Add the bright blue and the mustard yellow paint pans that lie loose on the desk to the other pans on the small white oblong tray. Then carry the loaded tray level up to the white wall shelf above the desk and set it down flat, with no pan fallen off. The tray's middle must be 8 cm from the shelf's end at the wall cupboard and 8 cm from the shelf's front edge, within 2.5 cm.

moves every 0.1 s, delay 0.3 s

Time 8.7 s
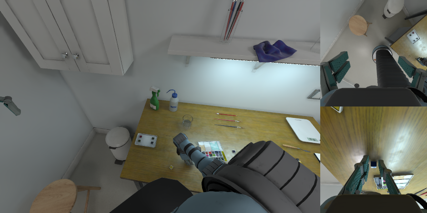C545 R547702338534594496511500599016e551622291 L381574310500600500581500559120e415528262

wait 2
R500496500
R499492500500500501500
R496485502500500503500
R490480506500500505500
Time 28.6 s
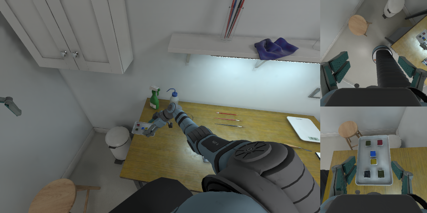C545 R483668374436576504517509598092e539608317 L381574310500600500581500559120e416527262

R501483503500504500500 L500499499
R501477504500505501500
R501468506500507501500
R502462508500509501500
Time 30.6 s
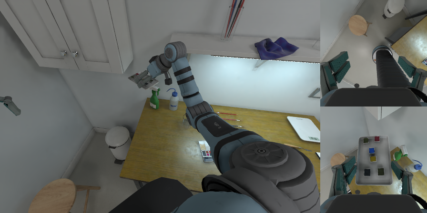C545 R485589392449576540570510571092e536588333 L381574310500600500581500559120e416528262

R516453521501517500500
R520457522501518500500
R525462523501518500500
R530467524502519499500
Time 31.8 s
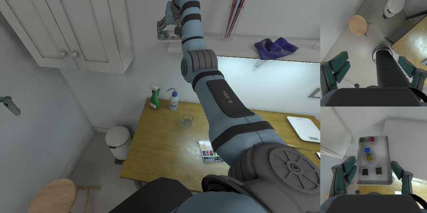C545 R517549422490576564599510504092e531544340 L381574310500600500581500559120e416528262

R518505508501506499500
R511503505501504500500
R505501502
R502500501
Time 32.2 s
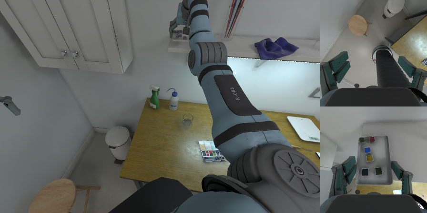C545 R530551427501577564599509488092e534540340 L381574310500600500581500559120e415528262

hold
hold
R500500499
hold
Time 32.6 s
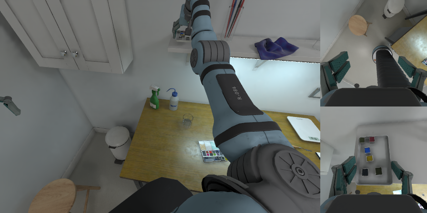C545 R532552429502576565598510485092e535540340 L381574310500600500581500559120e415528262

hold
hold
R500501501
R501504503
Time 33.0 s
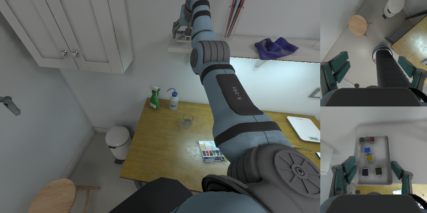C545 R532552429502576565598509486092e535540340 L381574310500600500581500559120e415528262

R501508504
R501510505
R501512505
R501512504
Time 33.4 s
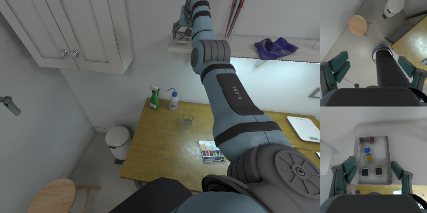C545 R532553430502576565598509485092e535540340 L381574310500600500581500559120e416528262

R501510502
R500507500
R500503499
R499503499500500500500
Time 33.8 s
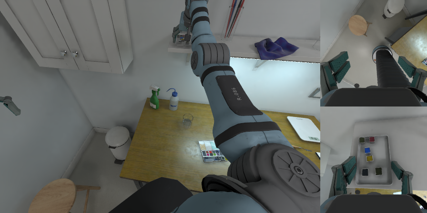C545 R533559432502576565598509486092e535542341 L381574310500600500581500559120e415528262

hold
R500503501
hold
hold
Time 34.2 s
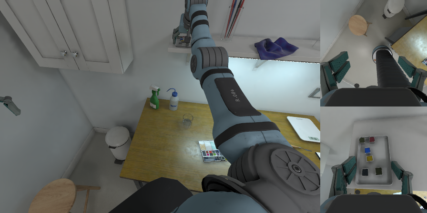C545 R533560432503576565599509486092e536544341 L381574310500600500581500559120e416528263

R500501501500500500520
R500500501
R500497500
R500494497500500500510
R498492491
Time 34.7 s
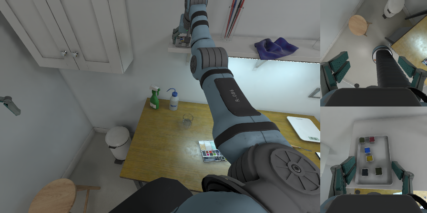C545 R533560432503576565599509486106e536545341 L381574310500600500581500559120e416528262

R497490483500500500504
R496489475
R496490468
R495493467
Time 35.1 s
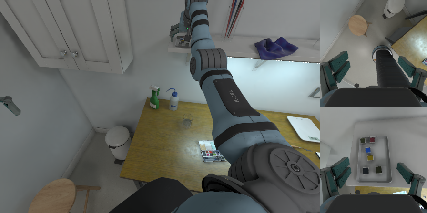C545 R532557429503575566599509486118e535546341 L381574310500600500581500559120e415528262

R496494468
R497496476
R498498484
hold
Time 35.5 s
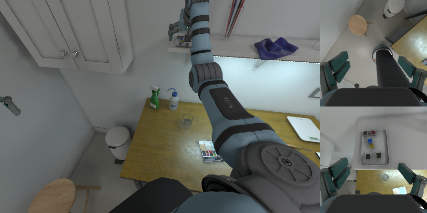C545 R530552415503574567599509486120e536558341 L381574310500600500581500559120e415528262

R500501498
hold
hold
hold
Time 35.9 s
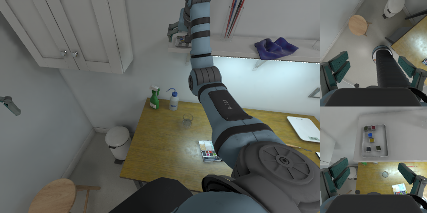C545 R529552411503575566599509486120e536559341 L381574310500600500581500559120e416528262

hold
R500499499
hold
hold
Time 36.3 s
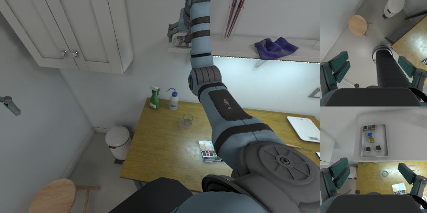C545 R530552411503576565599509486120e536559341 L381574310500600500581500559120e415528262

hold
hold
hold
hold
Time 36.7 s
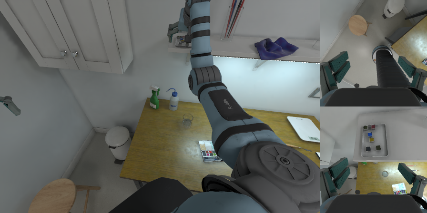C545 R530552411503576565599509486120e536559341 L381574310500600500581500559120e416528262

hold
hold
hold
hold
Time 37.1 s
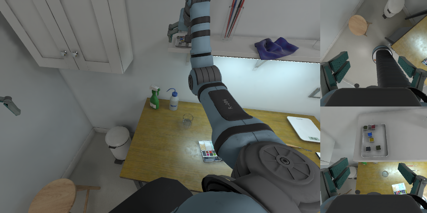C545 R530552411503576565599509486120e536559341 L381574310500600500581500559120e416528262

done
